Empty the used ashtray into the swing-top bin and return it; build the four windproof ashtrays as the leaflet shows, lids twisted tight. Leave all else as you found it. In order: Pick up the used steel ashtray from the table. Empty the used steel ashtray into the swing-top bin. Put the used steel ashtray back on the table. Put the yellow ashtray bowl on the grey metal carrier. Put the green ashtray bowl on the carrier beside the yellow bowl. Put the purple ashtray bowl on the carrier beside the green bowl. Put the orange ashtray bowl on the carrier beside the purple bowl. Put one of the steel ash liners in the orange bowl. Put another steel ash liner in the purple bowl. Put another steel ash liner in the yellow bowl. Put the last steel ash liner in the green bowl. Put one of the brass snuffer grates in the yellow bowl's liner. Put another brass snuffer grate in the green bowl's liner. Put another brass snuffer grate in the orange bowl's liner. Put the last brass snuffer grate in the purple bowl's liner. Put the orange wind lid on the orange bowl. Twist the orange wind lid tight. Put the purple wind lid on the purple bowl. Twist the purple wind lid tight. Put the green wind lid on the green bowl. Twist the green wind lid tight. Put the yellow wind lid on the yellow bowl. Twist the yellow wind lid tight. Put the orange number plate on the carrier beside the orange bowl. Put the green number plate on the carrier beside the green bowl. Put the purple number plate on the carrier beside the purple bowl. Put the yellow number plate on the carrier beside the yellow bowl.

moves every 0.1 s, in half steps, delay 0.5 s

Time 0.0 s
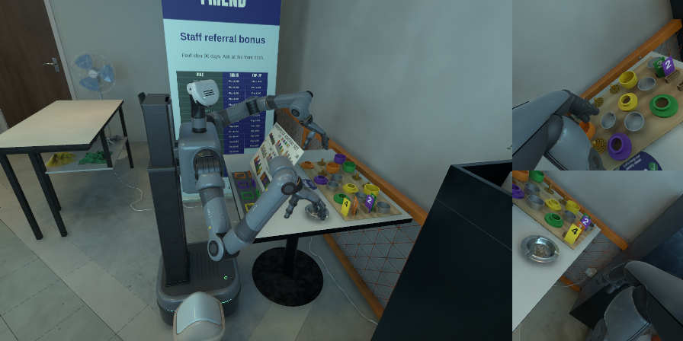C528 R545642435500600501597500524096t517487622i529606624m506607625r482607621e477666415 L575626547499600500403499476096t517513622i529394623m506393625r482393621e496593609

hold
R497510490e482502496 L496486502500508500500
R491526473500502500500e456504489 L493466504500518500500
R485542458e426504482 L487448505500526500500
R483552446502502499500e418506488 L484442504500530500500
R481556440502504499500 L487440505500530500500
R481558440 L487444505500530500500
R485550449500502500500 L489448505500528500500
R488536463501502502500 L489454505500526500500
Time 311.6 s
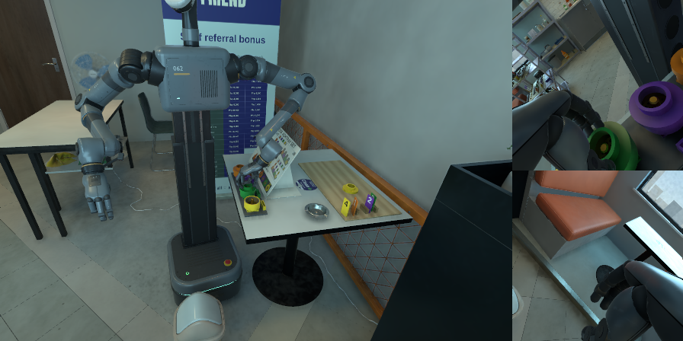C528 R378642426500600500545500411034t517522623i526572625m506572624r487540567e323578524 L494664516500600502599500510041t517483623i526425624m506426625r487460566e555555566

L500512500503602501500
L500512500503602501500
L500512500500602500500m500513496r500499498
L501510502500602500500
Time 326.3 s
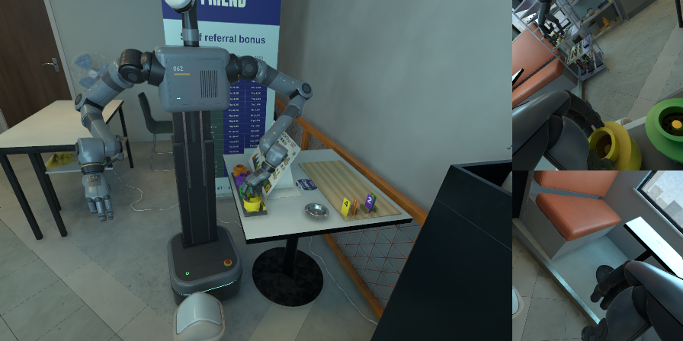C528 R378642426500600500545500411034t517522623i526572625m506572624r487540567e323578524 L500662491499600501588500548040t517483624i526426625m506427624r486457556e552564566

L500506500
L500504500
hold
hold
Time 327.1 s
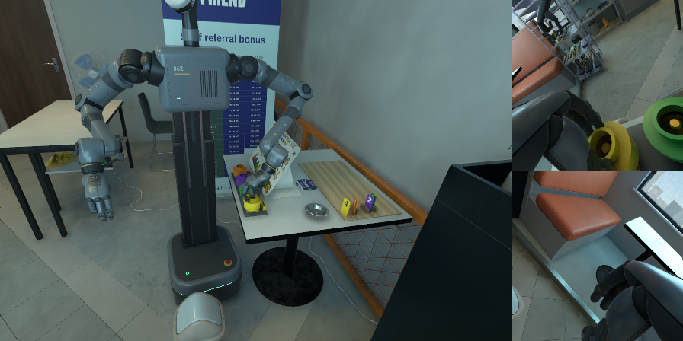C528 R378642426500600500545500411034t517522623i526572625m506572624r487540567e323578524 L500664491499600504588499548040t517483623i526426625m506427624r486457556e552565565

L500500500499604503500
L499500503499604503500
L498502501499606503500
L500502500499606503500
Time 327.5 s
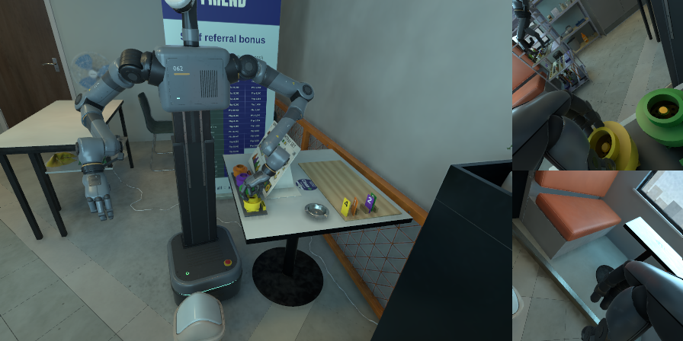C528 R378642426500600500545500411034t517522623i526572625m506572624r487540567e323578524 L500664491499600504598500520040t517482623i526425625m506427624r486457556e553565557

L500500500499606503500
L500502500501606502500
L501502502501604502500
L501502502499604503500
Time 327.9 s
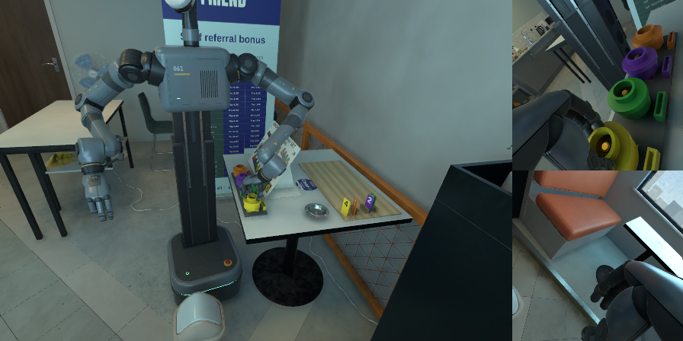C528 R378642426500600500545500411034t517522623i526572625m506572624r487540567e323578524 L500664491499600503584502446039t517482624i526425625m506427624r486457556e551571541

L500502500499606503500e487490457
L500502500498598501500t502482496i499511498m500507498
L498500501498560501500t500494499i500504499m500503499
L498500501500520500500t500501500i500499500m500499500
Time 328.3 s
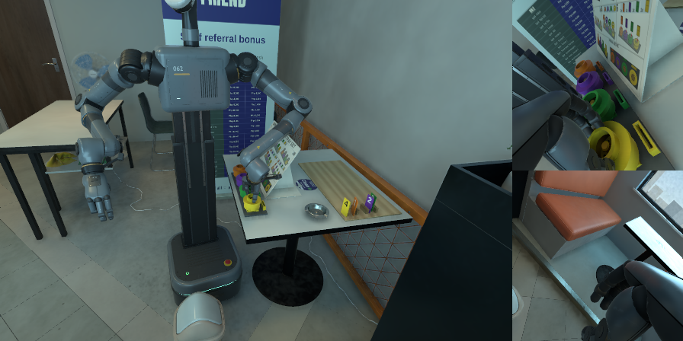C528 R378642426500600500545500411034t517522623i526572625m506572624r487540567e323578524 L500664491499600503531503405039t517482623i526425625m506427624r486457556e546574527

Lt500501500i500499500m500499500
L500500500500500500500t500502500i500498500m500498500
Lt500502500i500498500m500498500
Lt500505500i500495500m500493500r500501502
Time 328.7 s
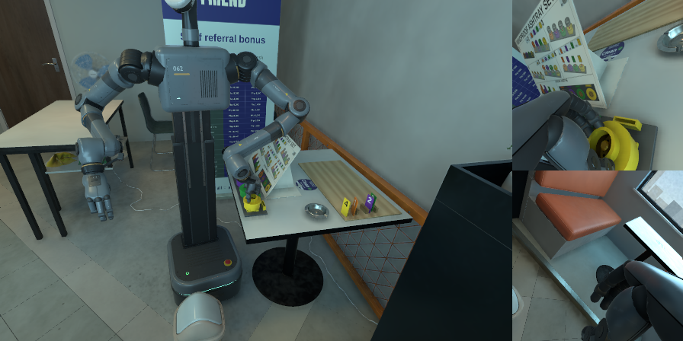C528 R378642426500600500545500411034t517522623i526572625m506572624r487540567e323578524 L500664492499600503447502415039t517482623i526426625m506427624r486457556e543572518

Lt500506500i501494500m500492500r500501505
Lt500504500r500501505
Li500498500r500501505
L500500500500494500500r500501505
L500498500500458500500r500501505
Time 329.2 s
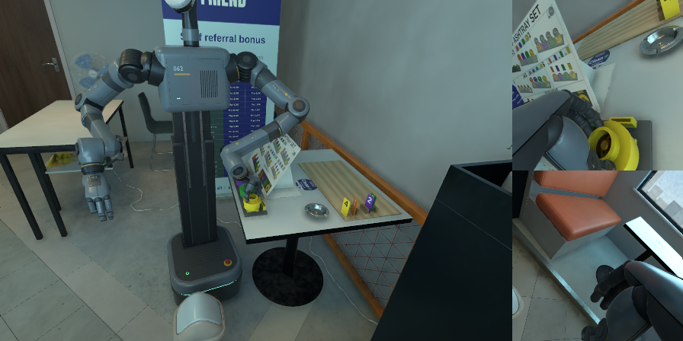C528 R378642426500600500545500411034t517522623i526572625m506572624r487540567e323578524 L500664492499600503440501420045t517485623i526422625m506425625r486457556e542572517

L500498500502420499500r500501504
L502498499504402498500
L502498499502398499500
L502498499501398497500
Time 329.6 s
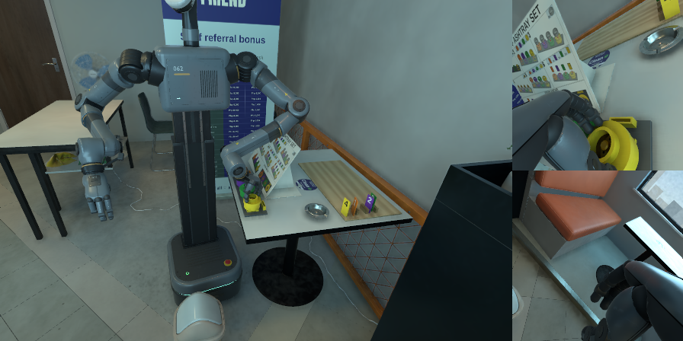C528 R378642426500600500545500411034t517522623i526572625m506572624r487540567e323578524 L500664492499600503440501420056t517490624i527417625m506417625r487458561e542572517

L500500500501400497500
L500500500502400499500
L503500501502398499500
L503500501499398498500e522480574
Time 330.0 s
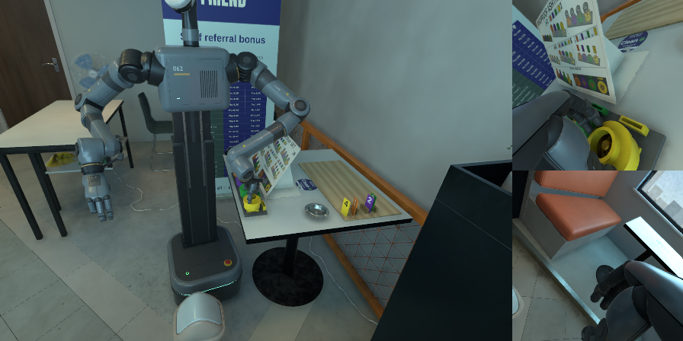C528 R378642426500600500545500411034t517522623i526572625m506572624r487540567e323578524 L499664492499600503485503401057t517490623i527417625m506417625r487460567e544573522

L501500502499400498500
L501500502501400497500
L500500500501400497500t500497500i500503500m500503500
L500502500499400498500t500495500i500505500m500505500
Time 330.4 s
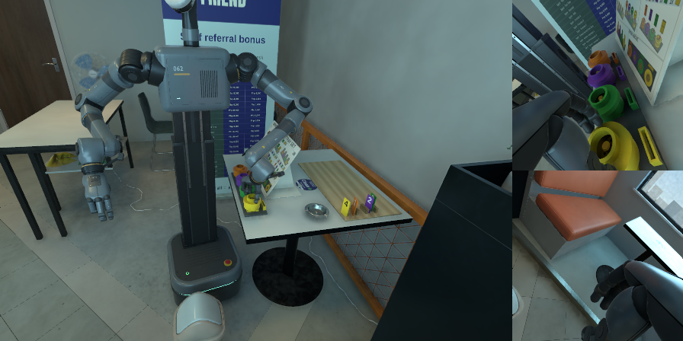C528 R378642426500600500545500411034t517522623i526572625m506572624r487540567e323578524 L499664491499600503550503413057t517490623i527417625m506417625r487460567e548573534

L501502502499406498500t500495500m500505500
L499500503497442499500t500495500i500505500m500505500
L496500502497480499500t500496500i500501500m500505500
Lt500496500i500499500m500505500
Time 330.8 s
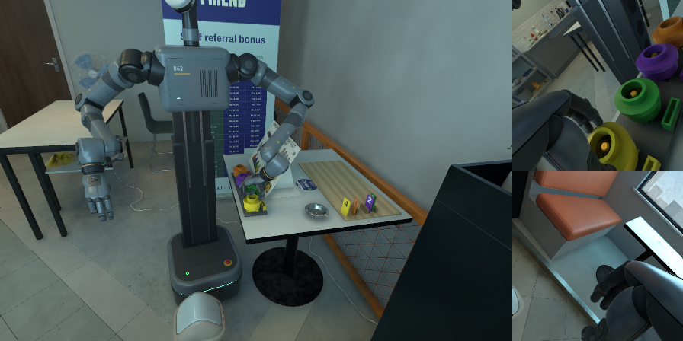C528 R378642426500600500545500411034t517522623i526572625m506572624r487540567e323578524 L500664491499600504598502482057t517490623i527417625m506417625r487460567e552569550

Lt500496500m500505500
Lt500497500i500502500m500502500
Lt501488498i499508499m500505498r500500498
Lt501479496i499512499m500509497r500500497
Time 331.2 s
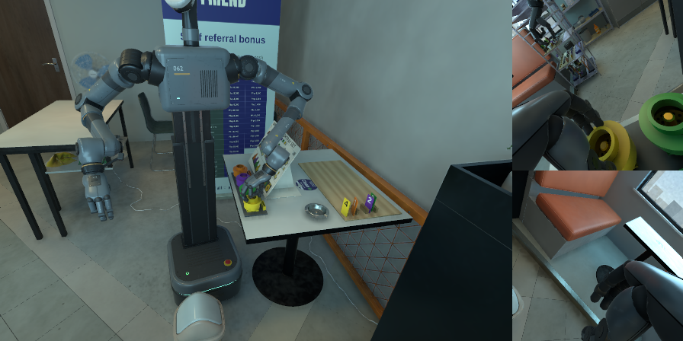C528 R378642426500600500545500411034t517522623i526572625m506572624r487540567e323578524 L500664492498600504590500543047t517485624i526422625m506422625r487460567e552565564

Lt501477495i499511498m500511496
L500502500500506500500t502474494i499513498m500513496r500500497
L500506500500542500500t503471492i499514497m500514495r500500497
L499512498499580503500t503470491i499515497m500514495
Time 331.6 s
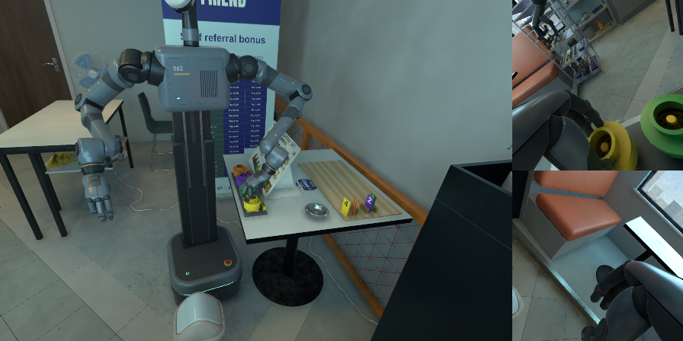C528 R378642426500600500545500411034t517522623i526572625m506572624r487540567e323578524 L500664491499600503590500544043t517483624i526421625m506425625r487460567e552565564

L499514498499598503500t503468490i499517496m500517495r500500497
L499512498501602502500
L497510499501604502500
L498512501499604503500r500499497
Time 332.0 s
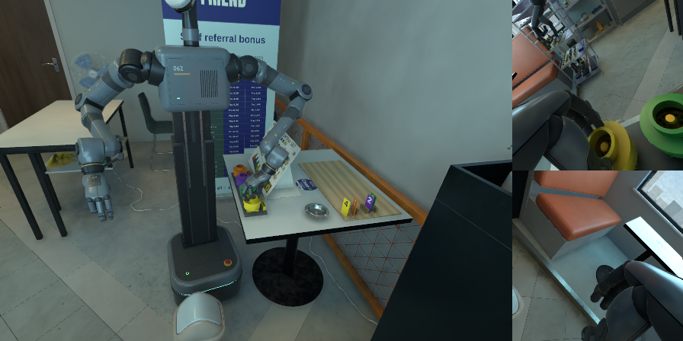C528 R378642426500600500545500411034t517522623i526572625m506572624r487540567e323578524 L500664492499600503591500542039t517481623i526424625m506426624r487460564e552565564

L498512501499602503500
L497512499501602502500
L497512499501602502500
L497512499501604502500m500516495r500499499
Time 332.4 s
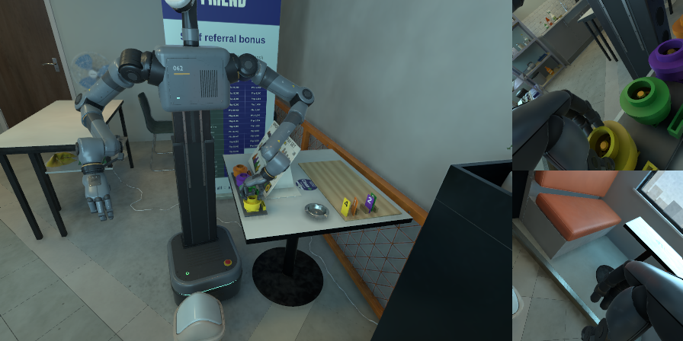C528 R378642426500600500545500411034t517522623i526572625m506572624r487540567e323578524 L500665491499600502598501479038t517481623i526425624m506427624r487460560e552569549

L498510501500588500500
L500510500500562500500
L500512500498546501500
L502512499498540501500t497469491i499519497r500499500
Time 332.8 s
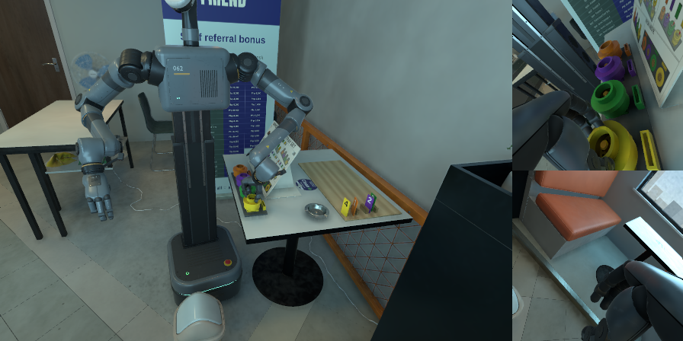C528 R378642426500600500545500411034t517522623i526572625m506572624r487540567e323578524 L500665491499600502556502417038t517481623i526425624m506427624r487459557e548573533

L503512501500534500500
L502512499500524500500
L502512499501518502500t494469490
L504512498500516500500
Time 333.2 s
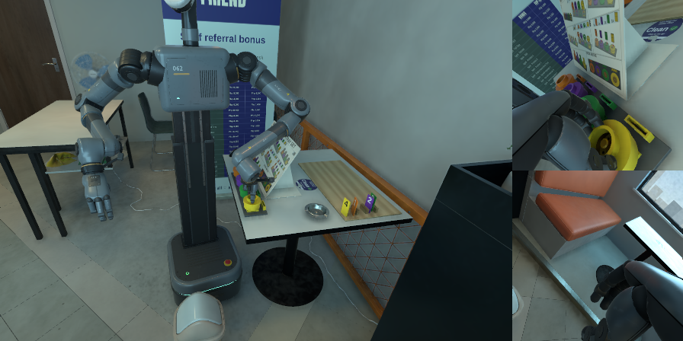C528 R378642426500600500545500411034t517522623i526572625m506572624r487540567e323578524 L499665491500600502502502400038t521480623i526424624m506427624r486458556e544574524

L504512498498516501500
L502500499500496500500t492470491i499519496
hold
hold
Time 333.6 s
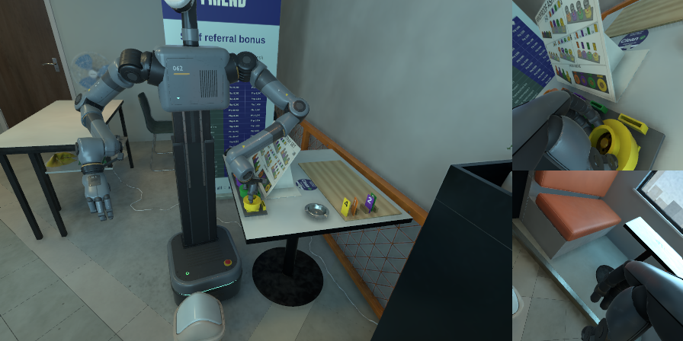C528 R378642426500600500545500411034t517522623i526572625m506572624r487540567e323578524 L499665491500600501476501403038t523480623i526423625m506427624r486457556e543574521

L502502499
hold
Lt496484497i500509499m500508498
L502500499t500499500i500500501m500501500
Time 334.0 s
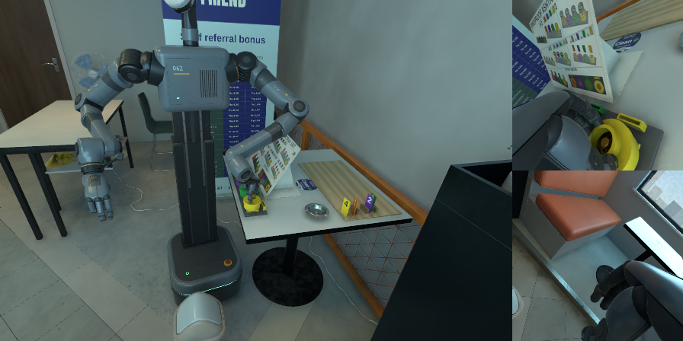C528 R378642426500600500545500411034t517522623i526572625m506572624r487540567e323578524 L499665491499600502473501404038t522480623i526423625m506428624r486457556e543574521

Lt500501500i500499500m500499500
Lt499501500i500499500m500498500
Lt499501500i500498500m500498500
Lt499502500i500498500m500497500
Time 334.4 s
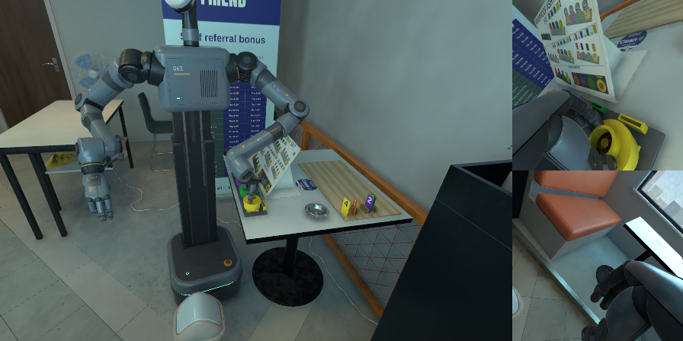C528 R378642426500600500545500411034t517522623i526572625m506572624r487540567e323578524 L499665491499600502475502403038t521480623i526423625m506427624r486457556e543574521

Lt498509500i501492500m500491500r500502504
L503500501t497508500i501494500m500490500r500503506
Lt497505500i500497500m500493500r500503507
L503498501i500502500m500499500r500501506
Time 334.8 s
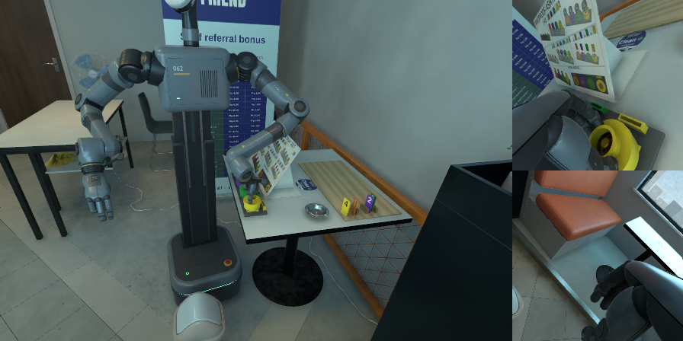C528 R378642426500600500545500411034t517522623i526572625m506572624r487540567e323578524 L499665491499600502474502403042t522482623i526421625m506426624r486457556e543574521

L501486502r500500504
L500462500t499500500
L500458500500476500500r500500502
L502476499500436500500r500500501
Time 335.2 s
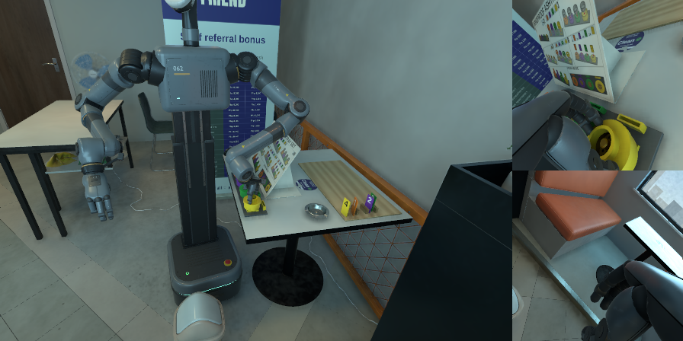C528 R378642426500600500545500411034t517522623i526572625m506572624r487540567e323578524 L499665491499600502474501404056t520489624i527415625m506418625r487459560e543574521

L501492502501406502500
L503498501501396502500
L503498501500396500500
L503498501500396500500
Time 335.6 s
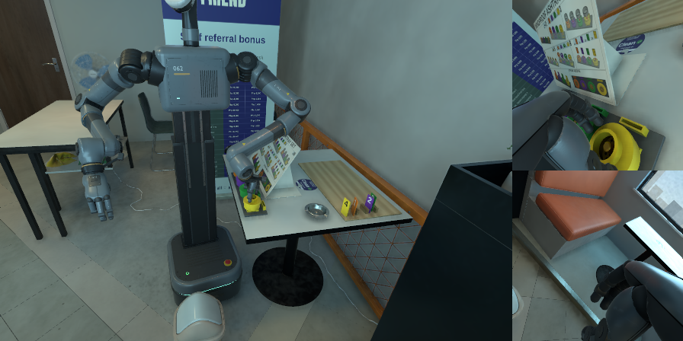C528 R378642426500600500545500411034t517522623i526572625m506572624r487540567e323578524 L500661491499600502473501404057t518490624i527417625m506416625r487460566e544572522

L502496499500396500500
L500496500500396500500e520470578
L501498502500396500500
L501498502498396501500
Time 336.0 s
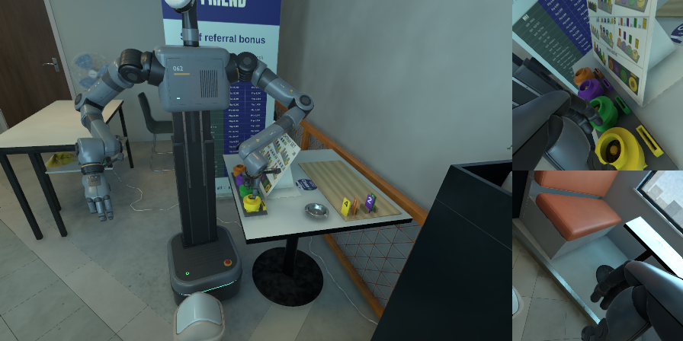C528 R378642426500600500545500411034t517522623i526572625m506572624r487540567e323578524 L500658491499600501533502406057t517490624i527417625m506417625r487460567e549571531

L501498502498398501500
L502498504498398501500
L504488495498416501500t500495500i500504500m500505500
L513468482498454501500t500489500i499510500m500511500
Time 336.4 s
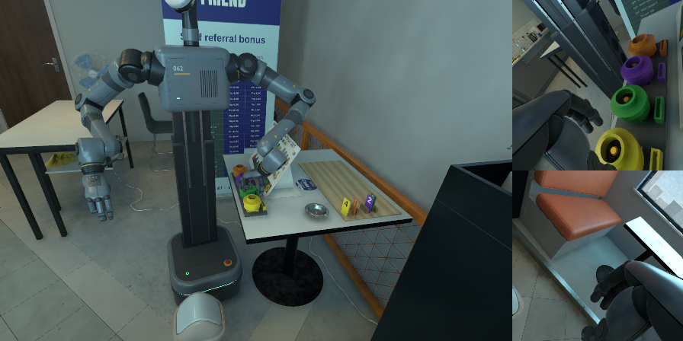C528 R378642426500600500545500411034t517522623i526572625m506572624r487540567e323578524 L500657491499600501590501456057t517490624i527417625m506417625r487460567e553567546

L531454464498478501500t500488500i499511500m500512500
L550450448500482500500t500489500i499512499m500512500
L562448437500478500500t500490500i499509499m500511500
L570446435500474500500t500491500i499506500m500505500
